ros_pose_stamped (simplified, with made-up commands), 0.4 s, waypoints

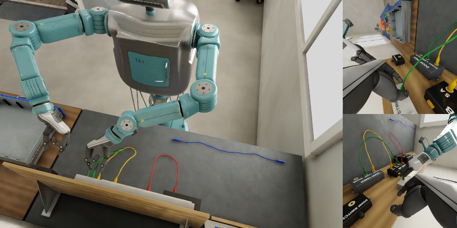R 625 -203 1179, 77 -14 -62, 0 97 -23, 17, tips 15 25 124, 15 69 125, 6 44 74. L 634 -55 1116, 80 3 -60, 0 100 5, 13, tips 15 -27 125, 15 -66 125, 6 -43 73. Base. Camera 840 281 1947, -51 -12 -85, -24 97 0
right_pose: {position: {x: 0.6245, y: -0.2031, z: 1.1791}, orientation: {x: -0.049, y: 0.900, z: -0.103, w: 0.421}}
right_gripper: {position: 0.0168}
right_thumb: {thumb_x: 0.0151, thumb_y: 0.0247, thumb_z: 0.1243}
right_index: {index_x: 0.0150, index_y: 0.0695, index_z: 0.1255}
right_middle: {middle_x: 0.0065, middle_y: 0.0436, middle_z: 0.0740}
left_pose: {position: {x: 0.6339, y: -0.0554, z: 1.1157}, orientation: {x: 0.009, y: 0.895, z: 0.024, w: 0.445}}
left_gripper: {position: 0.0128}
left_thumb: {thumb_x: 0.0153, thumb_y: -0.0270, thumb_z: 0.1249}
left_index: {index_x: 0.0154, index_y: -0.0664, index_z: 0.1253}
left_middle: {middle_x: 0.0065, middle_y: -0.0432, middle_z: 0.0727}
base: {forward: 0.0000, left: 0.0000, turn_left: 0.000}

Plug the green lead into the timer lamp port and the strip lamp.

right_gripper: {position: 0.0165}
right_thumb: {thumb_x: 0.0153, thumb_y: 0.0247, thumb_z: 0.1243}
right_index: {index_x: 0.0154, index_y: 0.0698, index_z: 0.1247}
right_middle: {middle_x: 0.0064, middle_y: 0.0433, middle_z: 0.0742}
left_pose: {position: {x: 0.6354, y: -0.0540, z: 1.1157}, orientation: {x: 0.009, y: 0.895, z: 0.024, w: 0.445}}
left_gripper: {position: 0.0000}
left_thumb: {thumb_x: 0.0153, thumb_y: -0.0376, thumb_z: 0.1250}
left_index: {index_x: 0.0164, index_y: -0.0571, index_z: 0.1257}
left_middle: {middle_x: 0.0057, middle_y: -0.0433, middle_z: 0.0737}
base: {forward: 0.0001, left: 0.0000, turn_left: 0.000}
